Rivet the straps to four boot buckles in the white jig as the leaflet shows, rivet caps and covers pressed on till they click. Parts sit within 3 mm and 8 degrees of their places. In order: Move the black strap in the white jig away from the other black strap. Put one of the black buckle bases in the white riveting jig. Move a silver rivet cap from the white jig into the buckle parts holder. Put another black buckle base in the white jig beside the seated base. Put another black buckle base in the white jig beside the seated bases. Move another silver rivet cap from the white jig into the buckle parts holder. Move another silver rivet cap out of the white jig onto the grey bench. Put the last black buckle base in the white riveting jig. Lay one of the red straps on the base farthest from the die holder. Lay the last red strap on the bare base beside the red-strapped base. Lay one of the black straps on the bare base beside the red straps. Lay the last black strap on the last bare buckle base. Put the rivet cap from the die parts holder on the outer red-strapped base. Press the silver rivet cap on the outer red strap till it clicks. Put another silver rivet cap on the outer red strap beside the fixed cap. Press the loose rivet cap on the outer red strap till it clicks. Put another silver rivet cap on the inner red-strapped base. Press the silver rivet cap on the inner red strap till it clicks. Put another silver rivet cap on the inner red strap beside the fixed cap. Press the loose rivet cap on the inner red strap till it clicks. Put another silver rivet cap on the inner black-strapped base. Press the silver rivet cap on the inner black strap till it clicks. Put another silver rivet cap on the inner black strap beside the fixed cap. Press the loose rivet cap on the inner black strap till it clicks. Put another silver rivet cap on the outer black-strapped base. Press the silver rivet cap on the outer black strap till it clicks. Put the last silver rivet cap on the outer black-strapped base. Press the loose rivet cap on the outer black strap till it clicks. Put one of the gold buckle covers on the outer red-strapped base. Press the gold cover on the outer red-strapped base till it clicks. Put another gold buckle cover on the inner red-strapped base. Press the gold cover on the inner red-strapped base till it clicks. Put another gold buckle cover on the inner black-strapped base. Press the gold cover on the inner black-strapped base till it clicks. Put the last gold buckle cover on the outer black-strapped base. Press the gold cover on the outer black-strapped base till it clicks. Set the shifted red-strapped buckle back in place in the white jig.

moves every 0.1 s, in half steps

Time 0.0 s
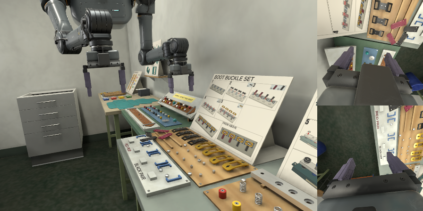C512 R457522412500600500594500533094e403471484 L525537498500600500406500467094e481489577

hold
B500499502
B501497507
B502495513
B503492520
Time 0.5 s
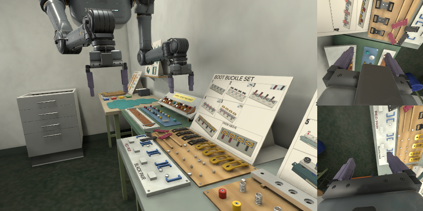C512 R460522412500600500593500536094e403471483 L526537500500600500407500464094e480489578

B504489527
B505487533
B506485539
B507482545
B508480551
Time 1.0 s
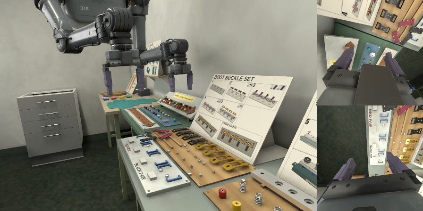C512 R474522413500600500587500549094e407471475 L526537510500600500413500451094e470489579

B509478556
B510477560
B511475565
B512473569
B512472573
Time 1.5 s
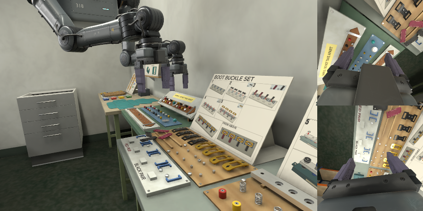C512 R498522419500600500572500569094e417471463 L524537525500600500428500431094e453489579

B513471576
B513470578
B514469579
B514468581
B514468582
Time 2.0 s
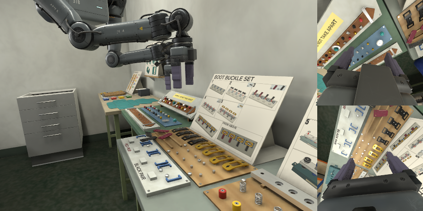C512 R524522433500600500548500588094e433471451 L516537543500600500452500412094e433489573

B514469583
B514469582
B514468582
B514469580
B513470578
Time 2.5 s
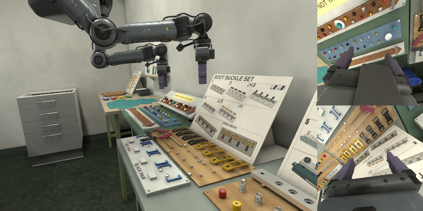C512 R544522456500600500518500598094e453471445 L503537558500600500482500402094e414489560

B513471576
B512472573
B512473570
B511474566
B510476562
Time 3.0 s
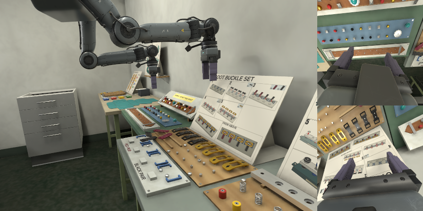C512 R556522480500600500491500600094e471471444 L488537567500600500509500400094e402489545

B509478557
B508480551
B507482546
B506484540
B506486535
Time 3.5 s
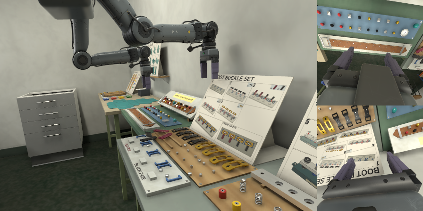C512 R559522498500600500473500596094e483471447 L477537571500600500527500404094e396489532

B505489528
B503492522
B502494515
B501496509
hold
